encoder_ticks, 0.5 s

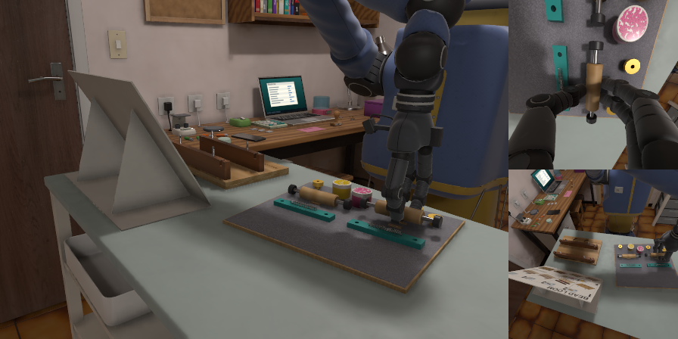R joints 126 -5 -112 97 -60 32 4, 641 249 43, 0 0 -100, -99 -16 0, 20, tips 0 -22 176, 15 21 178, -15 21 178. Torso joints 453. Base. Camera 1281 591 319, -62 -73 -29, -76 64 0
3477,1994,769,3153,1362,2412,2096,20,0,-22,176,15,21,178,-15,21,178,453,0,0,2048

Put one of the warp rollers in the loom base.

3549,2097,724,3236,1395,2442,1836,5,0,-6,169,15,10,174,-15,9,173,452,0,0,2048
